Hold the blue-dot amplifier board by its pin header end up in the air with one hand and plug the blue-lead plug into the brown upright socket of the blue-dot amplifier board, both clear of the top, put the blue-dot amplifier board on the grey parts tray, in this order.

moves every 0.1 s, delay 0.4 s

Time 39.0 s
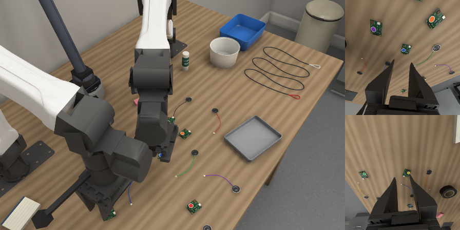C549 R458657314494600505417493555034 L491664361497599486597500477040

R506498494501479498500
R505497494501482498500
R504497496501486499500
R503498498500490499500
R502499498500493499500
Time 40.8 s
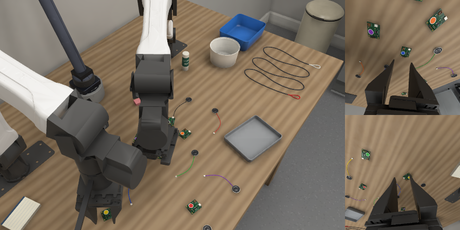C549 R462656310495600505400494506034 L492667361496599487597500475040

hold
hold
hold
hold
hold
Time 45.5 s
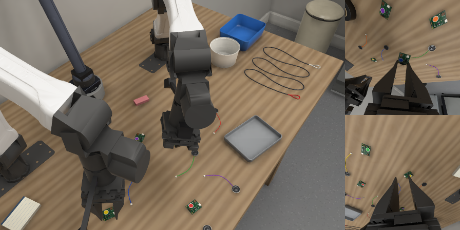C549 R465659316495600505400495497028 L499654358476593472596527507024

R504515513500495501497 L515477498493486513500
L514479499494488512500
L512482499495490510500
R500502501 L508486499496493507500
L505490500497496505500
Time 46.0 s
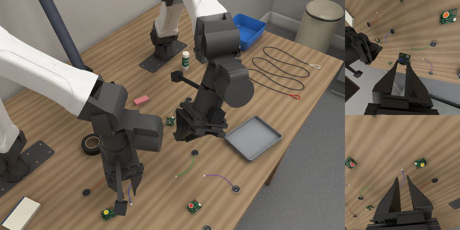C549 R471666329494600503402495478019 L505646356467584457586546523024

L503493501498498503500
R500502500500500500497
hold
hold
hold
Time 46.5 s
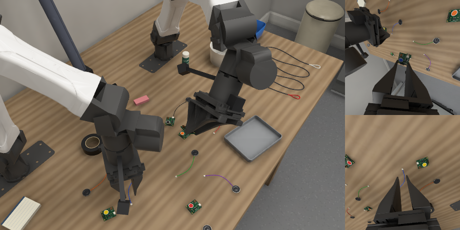C549 R471667330494600504403494477019 L509640356463577447576558530024

R499502501
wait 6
R499505499
R498509498
R498514498500500501500
R497516496
R498515496
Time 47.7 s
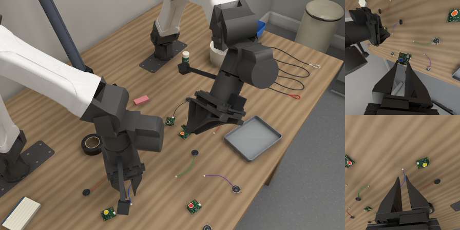C549 R471668329494600503403495478016 L509640356463576447576558530024

R498511498
hold
R499503499
hold
hold
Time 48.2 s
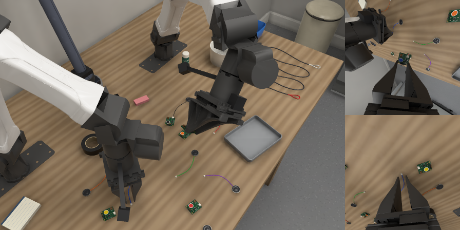C549 R470674328493600504403494478016 L509640356463576447576558530024

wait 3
R499505499
R499507499
R499508500500499501500
R498506501
R497506500500500502500
hold
hold
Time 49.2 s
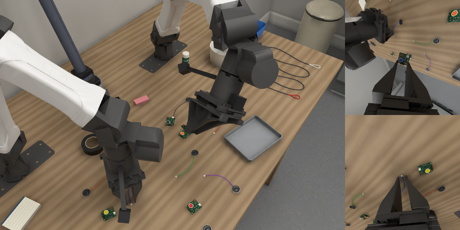C549 R471675328493600504403494478016 L509640356463576447576558530024

hold
R498506500
hold
hold
R498506500500500501493
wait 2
R497506501500499502497
hold
R497506500501500502497
hold
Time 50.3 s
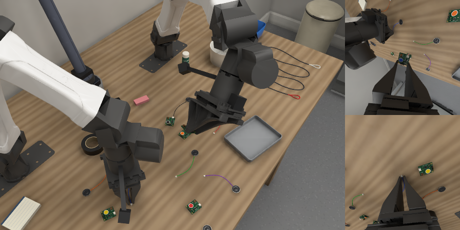C549 R471675328494600504403495478009 L509640356463576447576558530024

hold
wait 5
R498496501 L496498500501499502500
R498484500 L491499501503499503500
R500466498 L486500502505499505500
R502450499500500499500 L481501502507499506500
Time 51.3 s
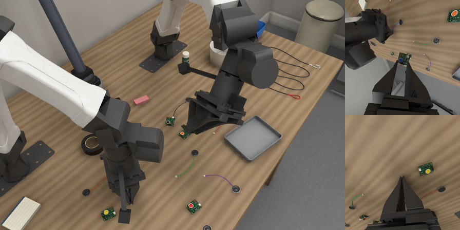C549 R471675328493600503403494478003 L509640356463576447576558530024

R503438501500501497500 L480502502508499507500
R502437503500503496500 L482502502507500506500
R502451504501509494500 L487501502505500504500
R504469506502514492500 L491500502504500503500
R506485509504517490500
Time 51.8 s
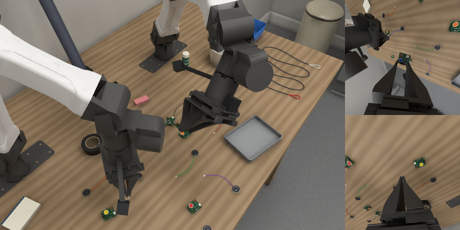C549 R470662328491600504403493477003 L504640357459577452572560535024

R509492510504518489500 L497500500
R510495510505518488500
R510497511506518488500
R509498513507518489500
R509498514507517489500
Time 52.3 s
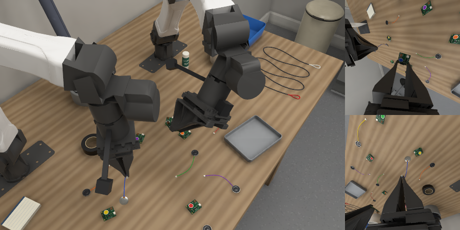C549 R473645331506599508400506499003 L500640358455578457569561539024

R510497514508517489500
R510496514509516490500
R509496515510516490500
R508495516512516490500
R508495517513515490500
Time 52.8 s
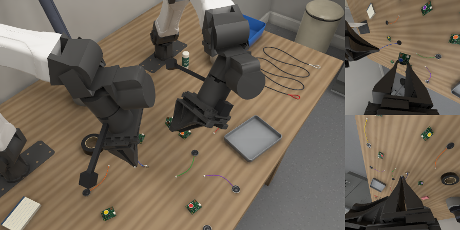C549 R477644336525596514406521526003 L500640358455578457569561539024

R509494517513514490500
R509493518513514491500
R508491518514513492500
R508489519515512492500
R506488520516512492500
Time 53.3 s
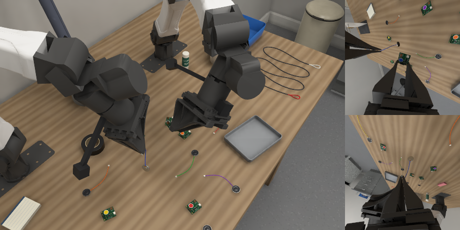C549 R481642344546586523422527556003 L500640358455578457569561539024

R505487521517511492500
R504487521518510493500
R504486521518509493500
R503485521519509494500
R503485521519507494500
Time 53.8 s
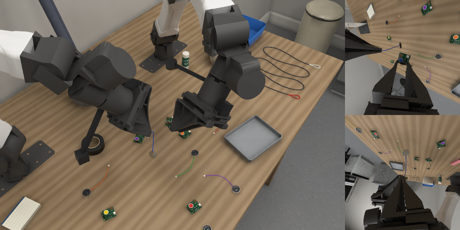C549 R484638352560574531437520575003 L500640358455578457569561539024

R505487521519506495500
R512496517515504496500
R518505511510502497500
R519511505
R515512502
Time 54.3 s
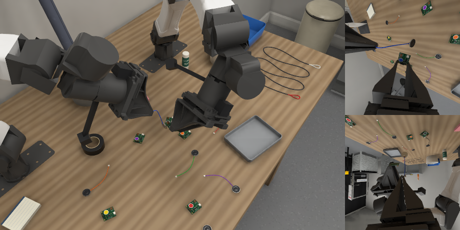C549 R486631363572554543450498587003 L500640358455578457569561539024

R509509501
hold
R500503501501500501500
hold
hold
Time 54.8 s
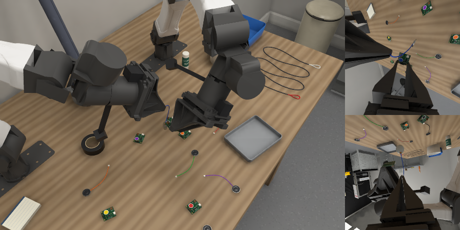C549 R494634365575549545452492587003 L500640358455578457569561539024

hold
hold
hold
hold
hold
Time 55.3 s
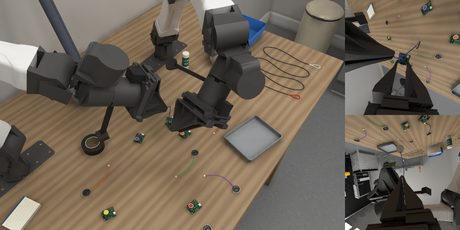C549 R494634365575549545452492588003 L500640358455578457569561539024

hold
hold
hold
hold
hold
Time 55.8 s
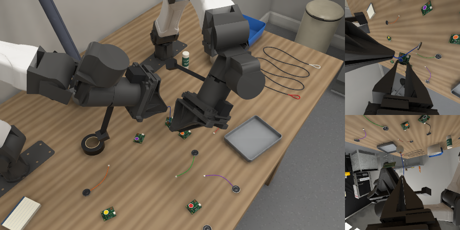C549 R494634365575549545452492588003 L500640358455578457569561539024

R502505499501499500500
R504507497
R504508495501499499500
R504508493501499499500
R504509493501499499500
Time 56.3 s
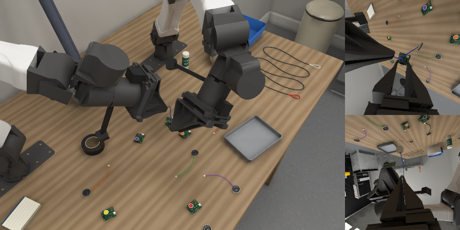C549 R494634365575548546452492587003 L500640358455578457569561539024

R505509494501499499500
R503506497501499499500
R501503499
hold
R500502499
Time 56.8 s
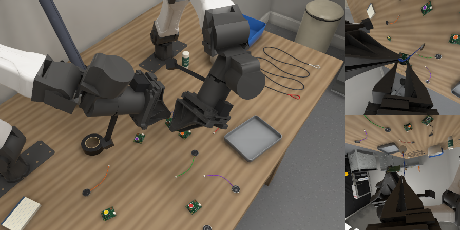C549 R496637362575547547451491587003 L500640358455578457569561539024

hold
hold
hold
hold
hold
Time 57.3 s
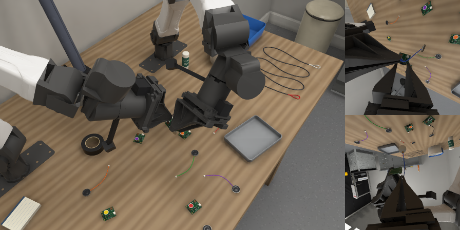C549 R497638362575546548450491586003 L500640358455578457569561539024

hold
hold
hold
R499503498500500501500 L499500499
R499504497499501502500 L500500499500499502500
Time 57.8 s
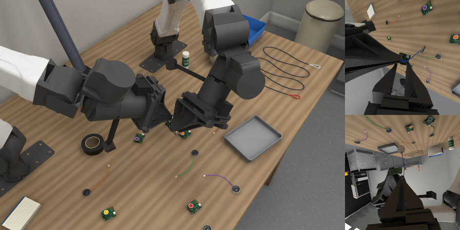C549 R497638362575546548450491586003 L500640358455578457569561539024

L499500499
hold
hold
hold
hold
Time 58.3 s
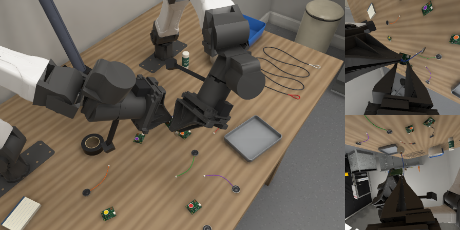C549 R496639362574548547451490587003 L500640357454578456568562540024

hold
hold
R501501499 L501501500500500500500
L502502500501500499500
R501501498499501500500
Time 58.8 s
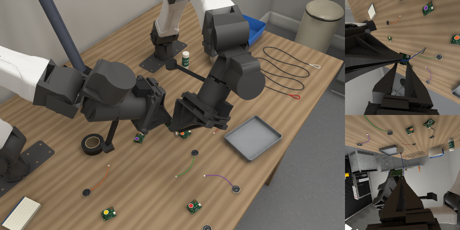C549 R496639362574547547451490587003 L500640357454578456568562539024

hold
L502501500
R501501499
L501501500500500500500
hold
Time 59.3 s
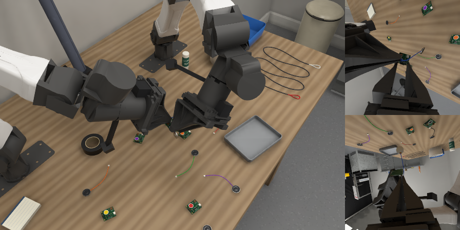C549 R496639362575548546452491587003 L500640357455578457568561540024

hold
hold
L501500500499500501500
L501499499499500502500
L501499500
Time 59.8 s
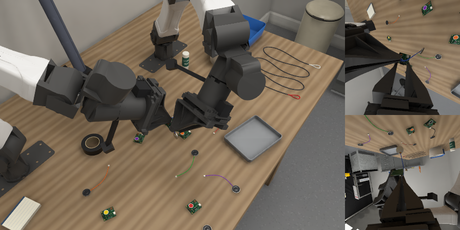C549 R496639362575548546452491587003 L500640358455578457568561540024

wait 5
R497507500500501504500 L501496499499500501500
R492513501500501507500 L500494499498500501500
R491514501 L500493499
R492513501 L500494499
R496507501501500504500 L500496498
R499502502501500501500 L500499499499500500500
R499501503 L500499499
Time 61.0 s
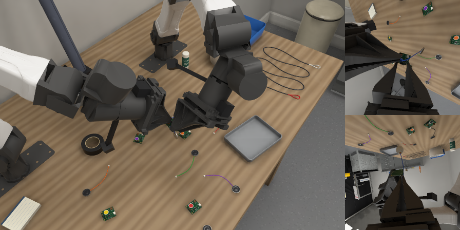C549 R496639362574549546452491587003 L500640358454577456567563540024

R500501501500500501500
hold
hold
hold
hold
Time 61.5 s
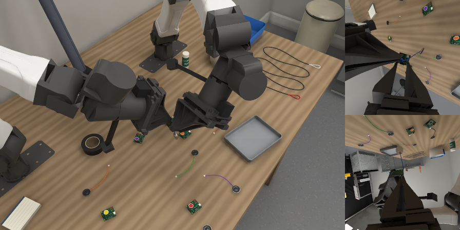C549 R496639362574548546452491587003 L500640358454577457567562540024

hold
hold
R500501502500500501510
R500501502500500501507
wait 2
R499500501
R495497499
R492493499497498499500
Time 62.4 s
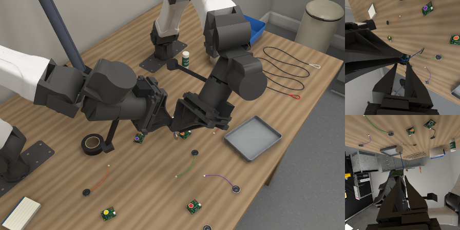C549 R496639362574549546452491587010 L500640358454577457567562540024

R493492499484489490500
R496494500469479481500
R498498500459473476500
R498501501455471474512
R498502500455471474500
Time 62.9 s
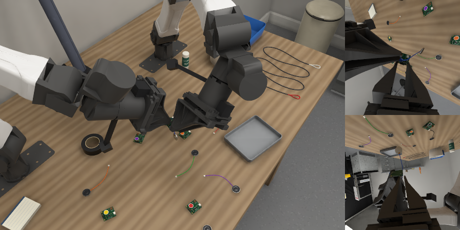C549 R495639361574549545452492587010 L500640358454577457567563540024

R499501500455471474500
R500499500455471474500
R500500500458472475500
R499506498471480486500
R498511497485489497500
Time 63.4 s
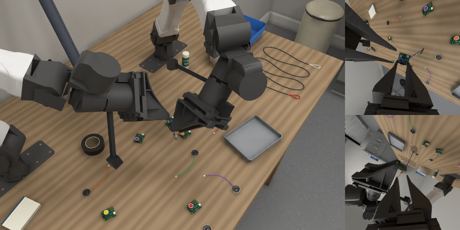C549 R494638361574549546434564539022 L500640358454577457567563540024

R499509496496497502500
hold
R500502500500500501500
R500500500
hold
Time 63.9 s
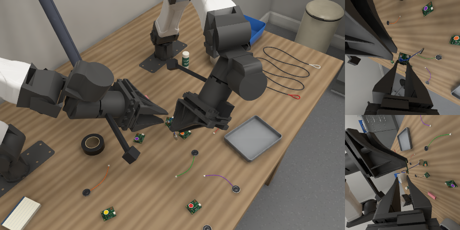C549 R494640360571553546450584482022 L500640358454577457567563540024

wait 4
R505500499500499500500
R508501499500498500500
R509502500
R507502501
hold
hold
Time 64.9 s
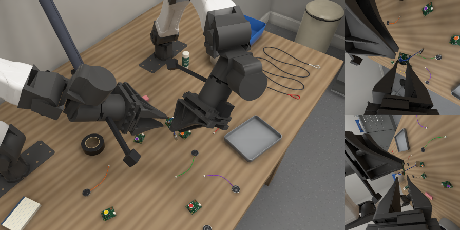C549 R494641360570554547448584482022 L500640358454577457567563540024

hold
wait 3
R502498501500499499478
hold
L500499499499500500500
hold
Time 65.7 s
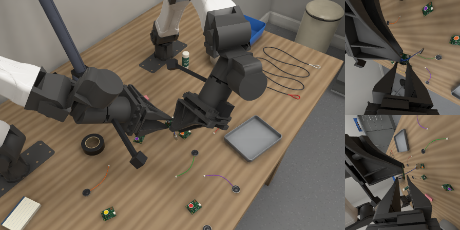C549 R496642360570554547448583481022 L500640358454577457567563540024

hold
hold
hold
hold
hold
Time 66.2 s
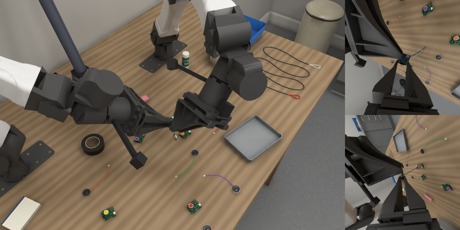C549 R496643360569555547447583481009 L500640358454577457567563540024

hold
hold
hold
hold
hold
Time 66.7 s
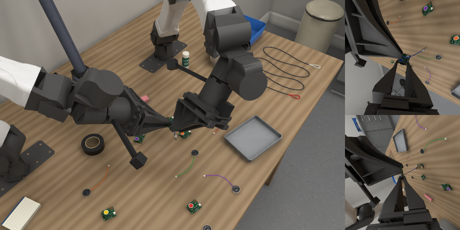C549 R496643360569555547447583481008 L500640358454577457567563540024

hold
hold
hold
hold
hold
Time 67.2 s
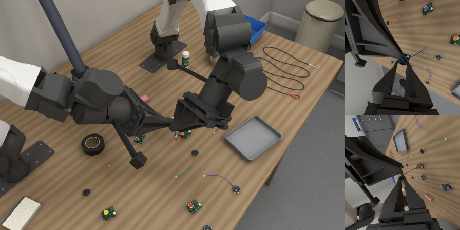C549 R496643360569555547447583481008 L500640358454577457567563540024

hold
hold
hold
hold
hold
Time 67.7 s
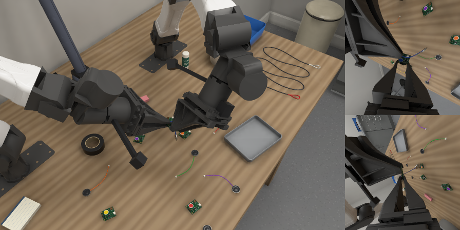C549 R496643360569555547447583481008 L500640358454577457567563540024

hold
hold
hold
hold
hold
